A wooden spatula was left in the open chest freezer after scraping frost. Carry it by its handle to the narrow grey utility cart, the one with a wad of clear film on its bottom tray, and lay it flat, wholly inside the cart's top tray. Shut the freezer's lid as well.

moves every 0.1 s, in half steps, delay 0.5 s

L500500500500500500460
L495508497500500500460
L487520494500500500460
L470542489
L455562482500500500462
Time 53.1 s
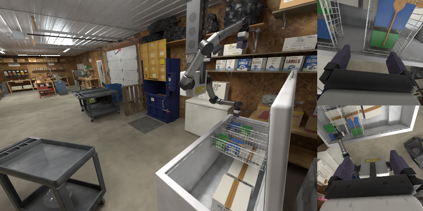C518 R668475531500600500426500432094e597470538 L738672615500600500426500432094e692627683

L443578478500498500500
L442584477
L440584475
L440584475
L442588477
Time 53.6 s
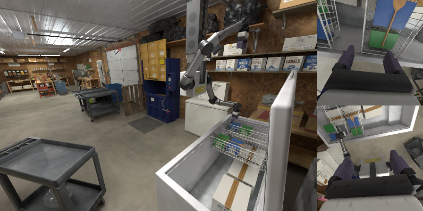C518 R668475531500600500426500432094e597470538 L734679613500600500426500432071e689629682

L446590477500498500500
L454592479
L463596484
L475594492
L485584493
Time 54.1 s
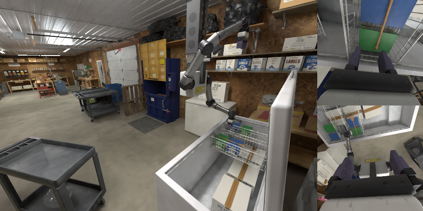C518 R668475531500600500426500432094e597470538 L718702607500600500427500432046e678636676

L493564496
L498542499
L499522502
hold
hold
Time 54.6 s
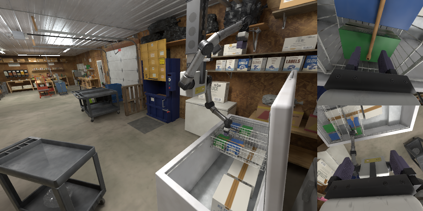C518 R668475531500600500426500432094e597470538 L707728603500600501428500431046e671640664

hold
hold
L500502500
L500508500
L500510500
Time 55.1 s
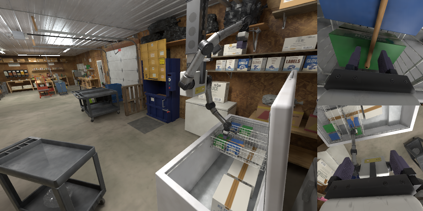C518 R668475531500600500426500432094e597470538 L707736602500600500428500431046e671641657

L500510500
L500510500
L501510498
L501510498
L500508500
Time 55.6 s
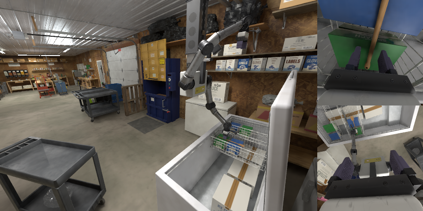C518 R668475531500600500426500432094e597470538 L707737602500600500428500431046e671641657

L500508500
L500510500
L500510500
L500508500
L500508500
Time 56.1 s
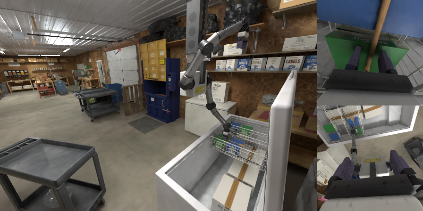C518 R668475531500600500426500432094e597470538 L707740602500600500428500431046e672641654

L500500500
hold
hold
hold
hold
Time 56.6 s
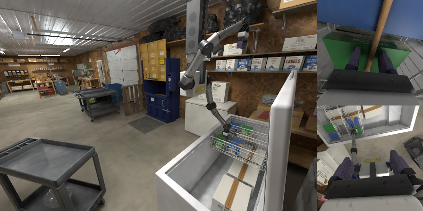C518 R668475531500600500426500432094e597470538 L707742602500600500428500431046e672641652

hold
L500500500
L500498500500500500460
L500498500500500500460
L500498500500500500460
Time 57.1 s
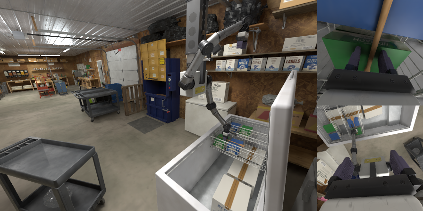C518 R668475531500600500426500432094e597470538 L707742602500600500428500431046e672641652

hold
L500500500500500500460
L500500500500500500467
hold
hold
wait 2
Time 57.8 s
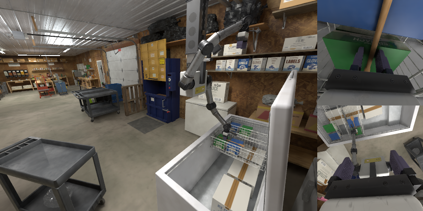C518 R668475531500600500426500432094e597470538 L707741602500600500428500431029e672641653

L500498500
L500486500
L500466500
L501438503
L502414501
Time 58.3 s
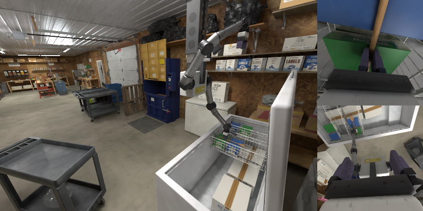C518 R668475531500600500426500432094e597470538 L707741602500600500428500431011e672641653

L500400500
L500392500
L500388500
L502390501
L500394500
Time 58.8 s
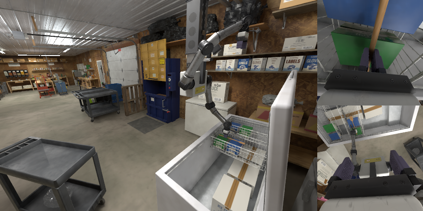C518 R668475531500600500426500432094e597470538 L707731602500600500428500431011e671641659

L500400500
L501420498
L501444498
L500470500
hold
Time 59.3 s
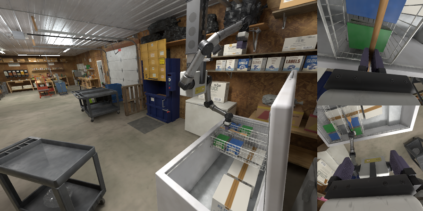C518 R668475531500600500426500432094e597470538 L707702602500600500428500431011e671639673

hold
hold
hold
B500498504
B500493511
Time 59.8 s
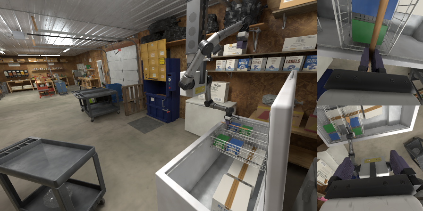C518 R668475531500600500426500432094e597470538 L707686602500600500428500431011e673637676

B500487519
B500482527
B500477535
B499472542
B497467549
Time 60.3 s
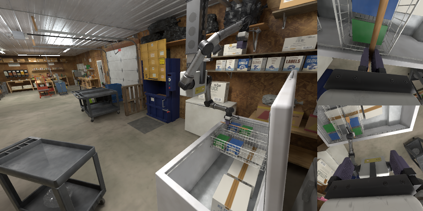C518 R668475531500600500427500432094e598470538 L707686603500600500428500430011e672637677

B496463555
B494458560
B491453566
B488449570
B484446574
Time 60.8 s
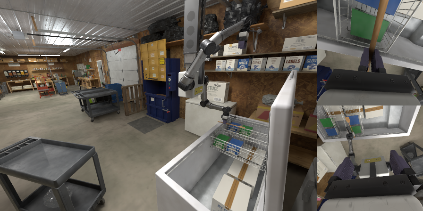C518 R670475532500600500436500423094e599470531 L699686608500600500437500422011e658637677

B480444578
B476443581
B471443582
B467444583
B464445583
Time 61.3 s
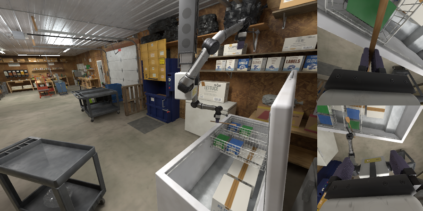C518 R668475537500600500457500410094e600470519 L678686617500600500458500409011e623637675

B461448582
B459453581
B458457579
B457461576
B457466573
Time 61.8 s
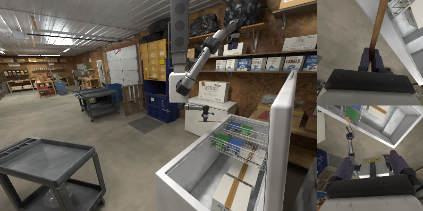C518 R655475546500600500486500401094e597470508 L639686626500600500488500401011e572637663

B459472568
B462476564
B465480558
B468484552
B472488545
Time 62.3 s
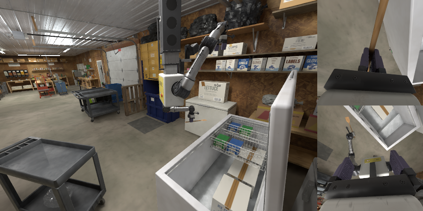C518 R633475556500600500516500401094e589470502 L595686628500600500518500402011e519637642

B476491538
B481493531
B486495523
B491497515
B496499507
